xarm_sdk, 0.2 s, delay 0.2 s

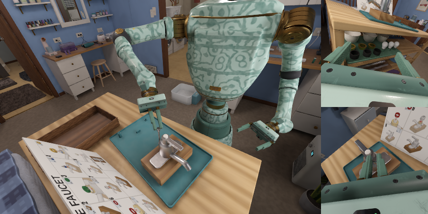R 548 -131 179, 64 57 -52, 67 -75 0, 12. L 270 210 -26, 74 -67 -7, -67 -74 6, 110. Base. Camera 867 89 567, -67 -42 -61, -47 88 -8
right.set_servo_cartesian([547.7, -131.3, 179.5, 180.0, -58.8, 41.8])
right.set_gripper_position(95)
left.set_servo_cartesian([269.8, 210.1, -26.1, 141.1, -84.8, -3.0])
left.set_gripper_position(850)
base.move(0.0, 0.0, 0.0)

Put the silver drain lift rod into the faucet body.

right.set_servo_cartesian([547.4, -131.2, 171.1, 180.0, -58.8, 41.8])
right.set_gripper_position(65)
left.set_servo_cartesian([269.7, 210.1, -26.1, 141.1, -84.8, -3.1])
base.move(-0.1, -0.1, 0.0)
